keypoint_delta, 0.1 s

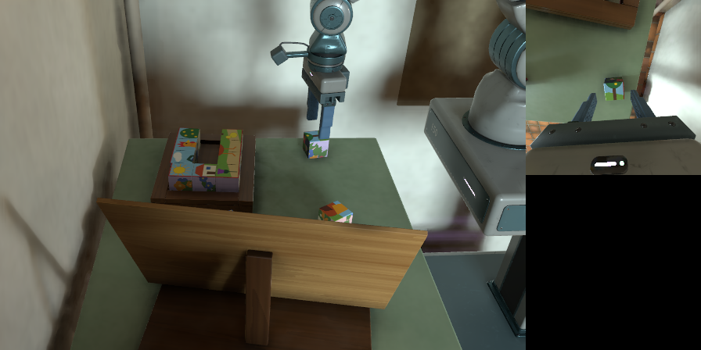R 122 542 932, -1 100 0, -24 -1 97, 62. Camera 612, 2 58 81, 100 -3 0

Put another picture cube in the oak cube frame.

R501508501499500500500500500
